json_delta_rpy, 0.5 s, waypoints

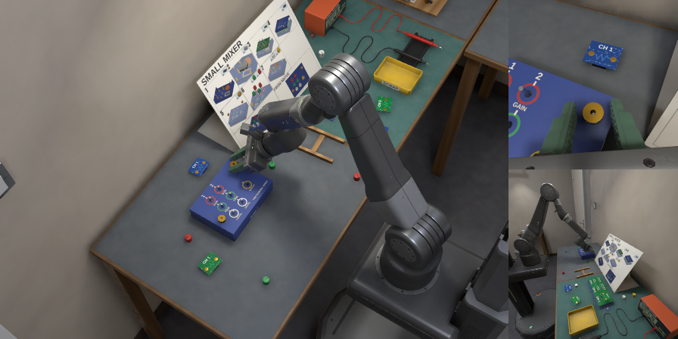R 617 -10 72, 63 33 -71, 47 -88 0, 34. Base. Camera -75 752 1652, 34 -41 -85, -83 -56 -6

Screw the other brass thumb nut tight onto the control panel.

{"arm": {"position": {"x": 1.1, "y": 0.8, "z": 1.2}, "rotation": {"roll": -19.8, "pitch": -4.2, "yaw": 27.1}}, "base": {"forward": -0.1, "left": 0.1, "turn_left": 0.0}}
